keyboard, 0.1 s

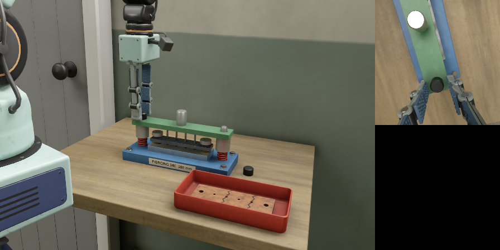R -109 233 817, 1 100 1, -36 1 -93, 37. Base. Camera 355, 1 31 95, 100 -3 0

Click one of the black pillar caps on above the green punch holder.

> z3
